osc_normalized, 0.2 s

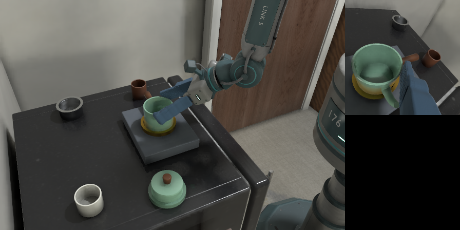R 600 -205 106, 68 -49 -54, -56 -83 5, 90. Base. Camera 792 487 635, -23 -74 -64, -96 29 0

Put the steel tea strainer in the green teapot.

[0.026, -0.036, 0.124, 0.000, 0.000, 0.000, -1.00, 0.000, 0.000, 0.000]
